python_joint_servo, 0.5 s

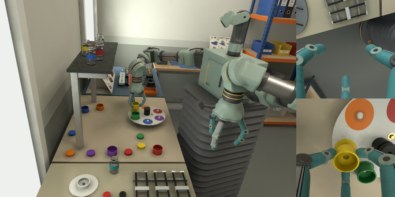R joints 73 57 -79 119 -136 112 110, 421 -279 908, 0 0 -100, -7 100 0, 42, tips 0 -28 146, 26 15 146, -25 14 146. L joints 140 75 -117 124 -112 126 -86, 332 380 1110, -1 0 -100, 0 -100 0, 85, tips 0 50 147, 44 -25 147, -44 -25 147. Torso joints 380. Base. Camera 797 849 1539, -34 -83 -44, -94 34 7
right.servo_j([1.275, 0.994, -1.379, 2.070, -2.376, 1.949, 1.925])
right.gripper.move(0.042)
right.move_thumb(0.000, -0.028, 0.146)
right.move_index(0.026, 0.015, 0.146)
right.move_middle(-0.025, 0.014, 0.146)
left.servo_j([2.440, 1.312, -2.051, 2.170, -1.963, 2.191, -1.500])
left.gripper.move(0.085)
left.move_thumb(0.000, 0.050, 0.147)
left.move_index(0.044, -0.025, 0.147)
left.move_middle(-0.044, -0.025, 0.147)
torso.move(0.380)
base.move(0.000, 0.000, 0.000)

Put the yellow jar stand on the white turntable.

right.servo_j([1.232, 0.991, -1.387, 2.062, -2.405, 1.909, 1.941])
right.gripper.move(0.027)
right.move_thumb(0.000, -0.006, 0.137)
right.move_index(-0.001, -0.001, 0.133)
right.move_middle(0.002, -0.001, 0.132)
left.move_thumb(0.000, 0.051, 0.146)
left.move_index(0.044, -0.026, 0.146)
left.move_middle(-0.044, -0.026, 0.146)
